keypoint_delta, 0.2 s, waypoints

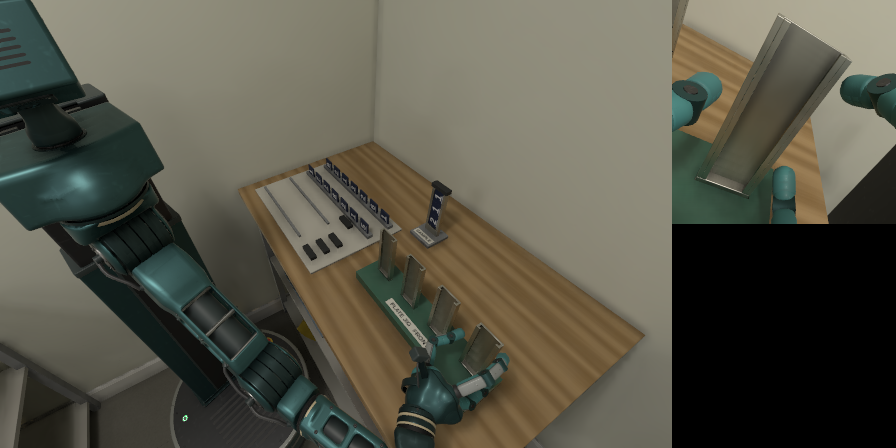R 232 582 244, 85 0 52, 52 0 -85, 86, tips 0 -53 153, 43 25 152, -45 26 153. Base. Camera 1551, -3 69 72, 100 5 0

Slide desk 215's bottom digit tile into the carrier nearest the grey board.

R486500494497500503502500496t500502500i502501500m499501500 B500500500
